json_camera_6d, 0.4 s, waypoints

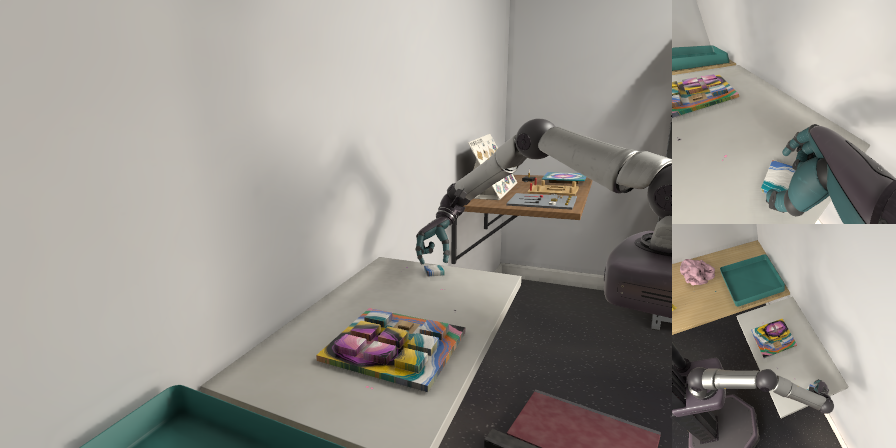R 290 105 1377, 7 95 -32, -100 6 -3, 35, tips 15 12 125, 15 81 125, 6 44 74, -10 40 66, -22 40 59. Camera 524, -6 -96 -26
{"arm": {"position": [0.290, 0.105, 1.377], "rotation": [0.007, -0.320, -0.947, -0.998, 0.064, -0.029], "gripper": 0.035, "thumb": [0.015, 0.012, 0.125], "index": [0.015, 0.081, 0.125], "middle": [0.006, 0.044, 0.074], "ring": [-0.010, 0.040, 0.066], "little": [-0.022, 0.040, 0.059]}}

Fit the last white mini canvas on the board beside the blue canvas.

{"arm": {"position": [0.291, 0.126, 1.383], "rotation": [0.006, -0.320, -0.947, -0.998, 0.064, -0.029], "gripper": 0.039, "thumb": [0.015, 0.010, 0.125], "index": [0.015, 0.084, 0.125], "middle": [0.006, 0.043, 0.075], "ring": [-0.010, 0.040, 0.066], "little": [-0.021, 0.039, 0.059]}}
